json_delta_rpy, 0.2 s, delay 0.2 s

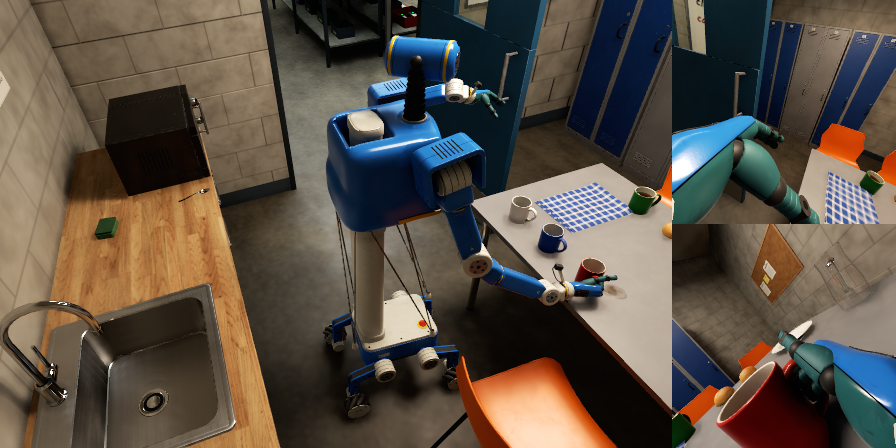R 641 -352 785, 85 50 -13, 51 -86 3, 0, tips 65 96 80, 23 46 56, 5 45 53. L 566 321 1134, 60 -54 -59, -67 -74 0, 96, tips 15 12 123, 21 -106 124, 4 -106 125. Base. Camera -460 -1183 2034, 15 74 -65, 97 -25 -7

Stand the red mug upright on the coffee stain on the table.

{"right": {"position": {"x": -3.2, "y": 0.3, "z": -0.1}, "index": {"index_x": -1.0, "index_y": 3.9, "index_z": 28.8}, "middle": {"middle_x": 0.0, "middle_y": 2.9, "middle_z": 33.7}}}
